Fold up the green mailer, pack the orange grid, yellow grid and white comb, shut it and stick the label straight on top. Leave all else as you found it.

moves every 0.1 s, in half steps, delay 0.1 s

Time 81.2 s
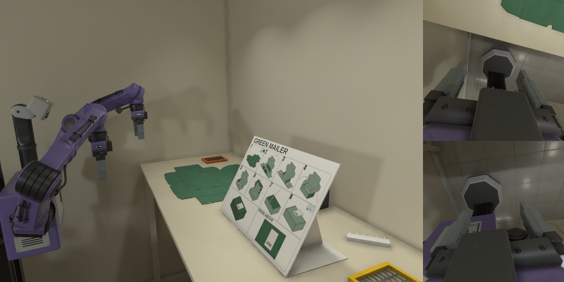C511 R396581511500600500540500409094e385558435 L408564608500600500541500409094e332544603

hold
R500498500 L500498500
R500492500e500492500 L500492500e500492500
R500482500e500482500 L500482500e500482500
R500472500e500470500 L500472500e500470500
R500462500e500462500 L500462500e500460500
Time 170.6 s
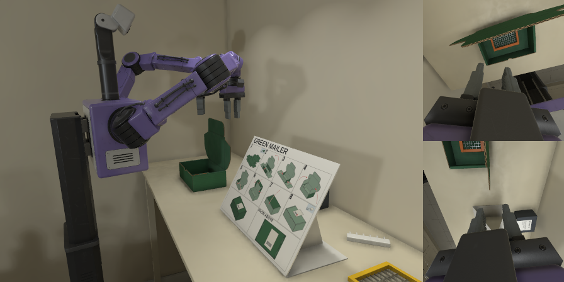C511 R521538553499600500586501551033e502493472 L488537600500600499490499400036e407475620

R508494551502454498500 L544494567502464500500
R509494553500454498500 L544494567500464500503
R509496553500454500500e502522561 L544496569500462500500
R509496555500452500503e500524561 L545496571500462500503
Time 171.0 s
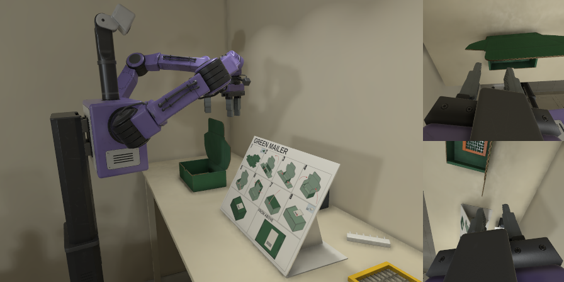C511 R523536562500600500568500573033e502495482 L495536612499600500512500401044e412476619

R509496555500452500500e496526562 L545496571502464500500
R509496553502454500500 L544496569502464498503
R511496553502454500500 L544494567502464498500
R509496543502462498500 L535494554502470498500
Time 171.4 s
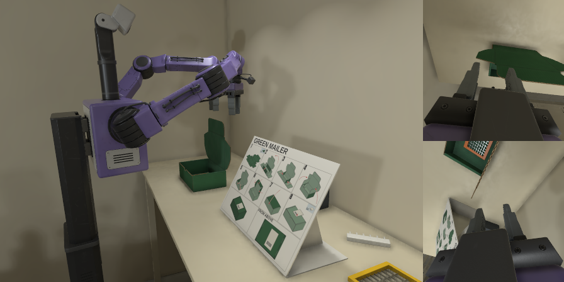C511 R524536571499600500545501589036e502499493 L503536624499600499533500406050e420480618

R504498528500476498500 L523496532
L509500515502492500500
hold
hold
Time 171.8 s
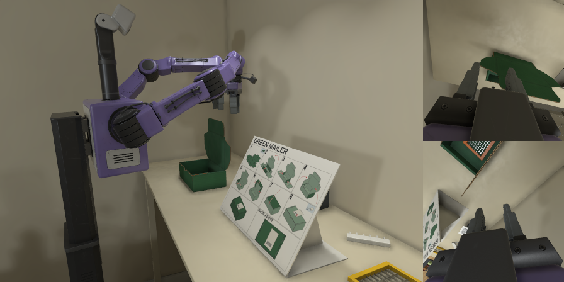C511 R525536577500600499530501596036e500501500 L508535631500600500545500411050e425484617

R500498498 L500498498
hold
B500500497
B500500491
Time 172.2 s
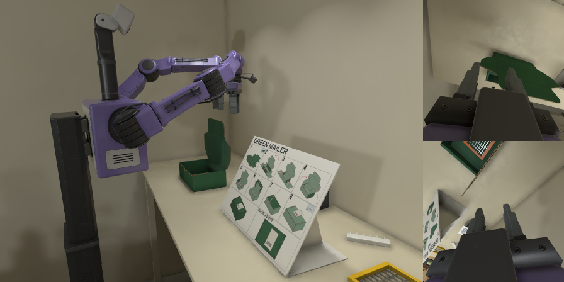C511 R525535577500600500529500596036e500501500 L508535631500600500546500411050e425483617

B500500483
B500500475
R501500496 L503500495 B500500469
R501500496 B500500463
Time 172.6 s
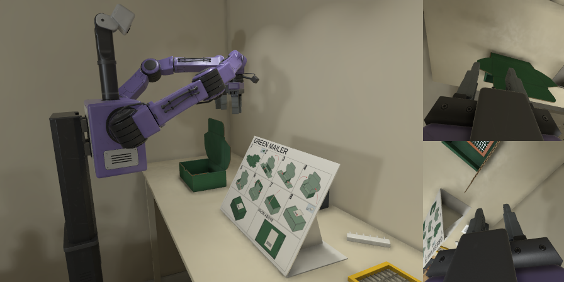C511 R528535571500600500534500594036e499501495 L512535626500600500542500409050e429483615

L502500498 B500500457
B500500451
R499500496 B500500445
L499498496 B500500440
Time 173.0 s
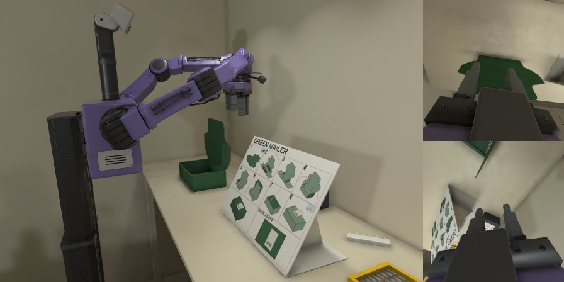C511 R533535554500600500545500589036e495501482 L525535610500600500530500405050e441484610

R501500496 B500500436
B500500431
L500500498 B500500427
B500500424
